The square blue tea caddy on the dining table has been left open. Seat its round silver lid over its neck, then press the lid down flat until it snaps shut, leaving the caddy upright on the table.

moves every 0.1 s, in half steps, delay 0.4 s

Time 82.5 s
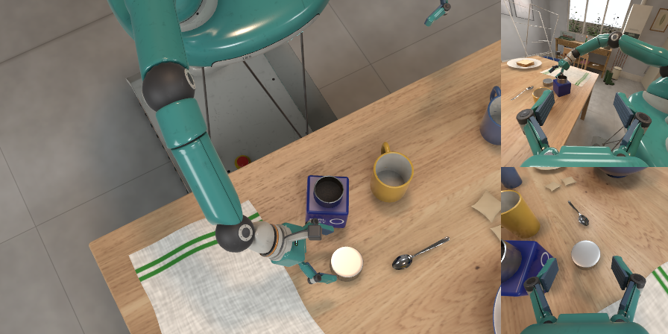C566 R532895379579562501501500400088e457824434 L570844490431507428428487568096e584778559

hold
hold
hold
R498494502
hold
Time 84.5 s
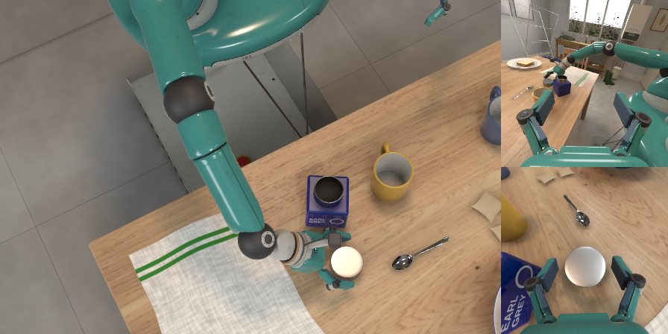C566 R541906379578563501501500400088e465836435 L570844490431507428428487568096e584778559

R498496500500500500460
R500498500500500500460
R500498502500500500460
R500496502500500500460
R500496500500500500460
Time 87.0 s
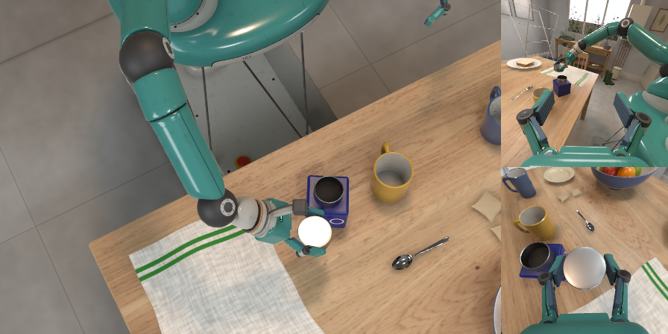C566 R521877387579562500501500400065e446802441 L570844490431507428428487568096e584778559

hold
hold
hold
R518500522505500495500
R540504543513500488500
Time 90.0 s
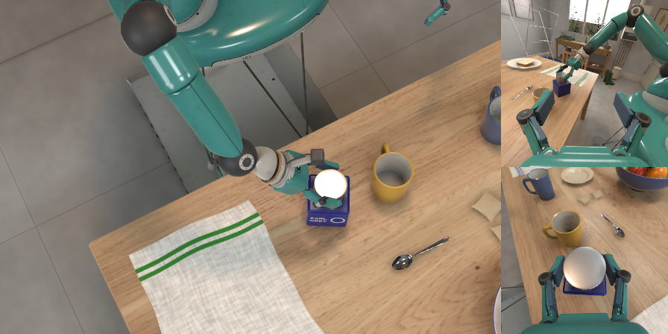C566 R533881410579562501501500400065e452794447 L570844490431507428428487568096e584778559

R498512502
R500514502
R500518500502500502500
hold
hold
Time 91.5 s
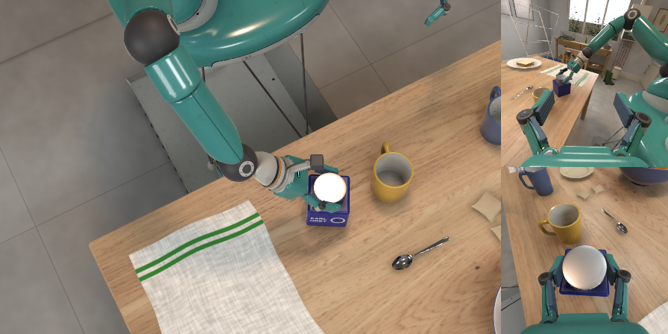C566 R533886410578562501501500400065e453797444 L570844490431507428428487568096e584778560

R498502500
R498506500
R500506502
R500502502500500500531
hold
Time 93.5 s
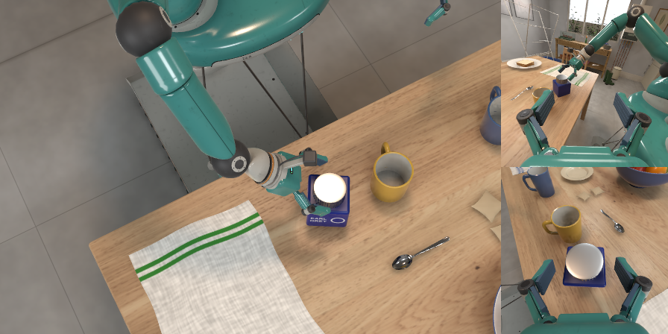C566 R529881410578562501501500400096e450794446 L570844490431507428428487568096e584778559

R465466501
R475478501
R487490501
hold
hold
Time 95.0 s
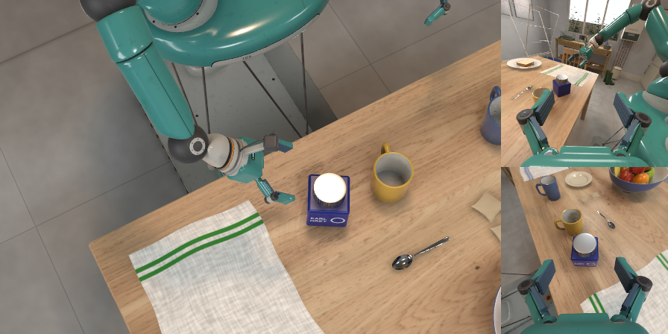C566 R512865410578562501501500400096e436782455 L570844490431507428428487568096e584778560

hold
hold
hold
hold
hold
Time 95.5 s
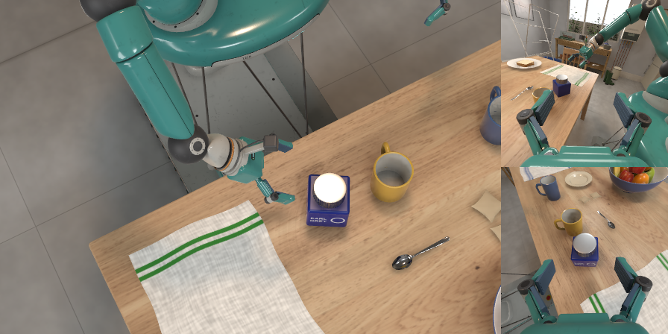C566 R512865410578562501501500400096e436782455 L570844490431507428428487568096e584778560

hold
hold
hold
hold
hold
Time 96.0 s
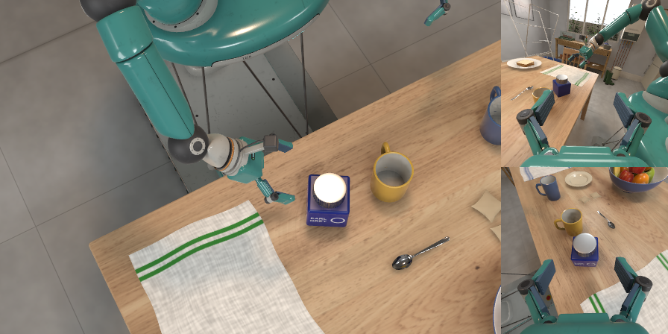C566 R512865410578562501501500400096e436782455 L570844490431507428428487568096e584778560

done
